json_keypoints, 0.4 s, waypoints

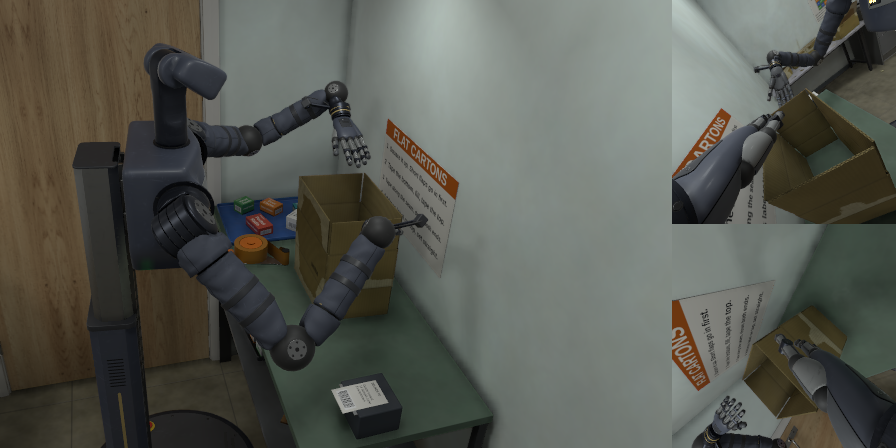R 538 -19 386, 5 99 15, 29 13 -95, 35, tips 68 96 76, 26 141 99, 5 151 104, -17 143 99, -38 122 87. L 535 311 370, 2 -21 -98, -11 97 -21, 29, tips 55 -104 74, 27 -143 97, 5 -153 103, -17 -145 97, -39 -121 88. Base. Camera 71 -1348 1153, 23 83 -50, 97 -22 8
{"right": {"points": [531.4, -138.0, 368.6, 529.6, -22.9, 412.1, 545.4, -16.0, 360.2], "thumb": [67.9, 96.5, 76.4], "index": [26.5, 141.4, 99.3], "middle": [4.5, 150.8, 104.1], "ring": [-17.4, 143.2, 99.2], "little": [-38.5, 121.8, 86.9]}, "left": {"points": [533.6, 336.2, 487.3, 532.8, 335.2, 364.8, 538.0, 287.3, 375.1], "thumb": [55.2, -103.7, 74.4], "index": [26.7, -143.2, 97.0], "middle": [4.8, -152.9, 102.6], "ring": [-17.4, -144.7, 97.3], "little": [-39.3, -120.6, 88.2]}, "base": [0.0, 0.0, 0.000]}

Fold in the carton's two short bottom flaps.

{"right": {"points": [529.8, -119.6, 367.4, 528.7, -4.2, 408.6, 543.1, 2.1, 361.4], "thumb": [55.3, 103.7, 75.0], "index": [26.9, 143.0, 97.2], "middle": [4.5, 153.9, 102.1], "ring": [-17.8, 144.6, 97.7], "little": [-39.3, 122.5, 85.8]}, "left": {"points": [536.5, 315.3, 487.2, 535.7, 314.5, 364.6, 541.0, 266.3, 375.0], "thumb": [55.3, -103.7, 74.4], "index": [26.8, -143.2, 97.2], "middle": [4.8, -153.0, 102.4], "ring": [-17.3, -144.7, 97.2], "little": [-40.3, -123.0, 84.8]}, "base": [0.0, 0.0, -0.001]}
